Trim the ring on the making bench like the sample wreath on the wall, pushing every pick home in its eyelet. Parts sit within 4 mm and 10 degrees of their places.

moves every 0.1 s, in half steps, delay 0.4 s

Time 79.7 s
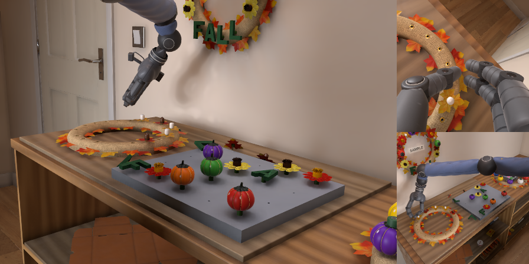C514 R440564617444579527513477596004t500486676i515513678m485512678e450472487

R492490456494506500500t500493500i500507500m500508500e606496455
R509480441492508500500
R524480425488512501500
R540482416486516503500
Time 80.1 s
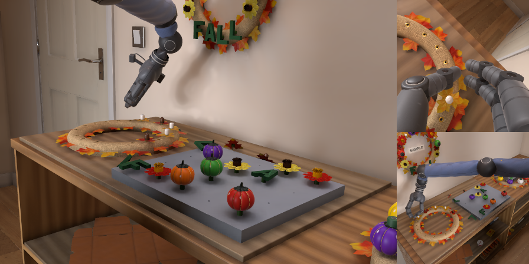C514 R441565618445579527514476596004t500486676i515513678m485512678e449473488

R560486407480520503500
R577488398476526503500e589500432
R589490396472530501500
R595494397472534501500e569488437
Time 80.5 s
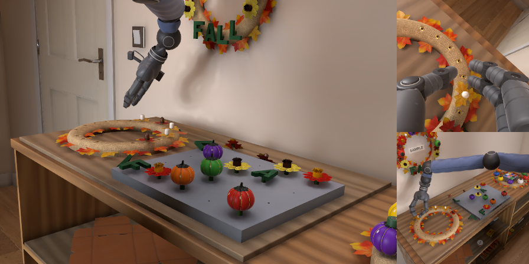C514 R443562607448581527521482596018t500479676i515520678m485520678e476473475

R595496403470536501500e559474443
R601496405470538499500e555458447
R600498409470538497500e544464452
R602494413470538497500e538454456
